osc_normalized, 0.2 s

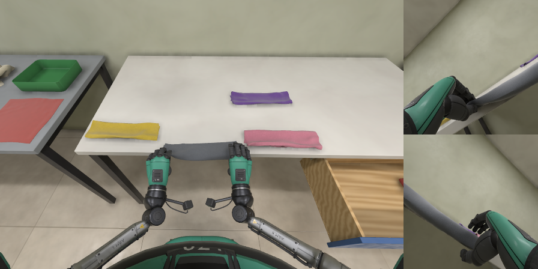R 446 -115 794, 86 -1 -50, 50 -1 86, 50, tips 15 14 124, 21 80 125, 4 79 126, -12 80 121, -28 81 109. L 436 127 812, 87 0 -49, -49 0 -87, 0, tips 15 -36 125, 21 -51 126, 3 -50 126, -12 -47 122, -28 -49 109. Base. Head 0 49. Camera 104 0 1359, 61 0 -79, 0 -100 0

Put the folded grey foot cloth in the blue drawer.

[-0.011, 0.001, 0.020, 0.000, 0.000, 0.000, 0.42, 0.000, 0.040, 0.000, 0.000, -0.046, 0.000, 0.000, -0.048, 0.000, 0.000, -0.045, 0.000, 0.000, -0.048, 0.001, 0.000, 0.000, 0.000, 0.000, 0.000, 0.000, 1.00, 0.000, 0.000, 0.000, 0.000, 0.000, 0.000, 0.000, 0.000, 0.000, 0.000, 0.000, 0.000, 0.000, 0.000, 0.000, 0.000, 0.000, 0.000, 0.000, 0.000]
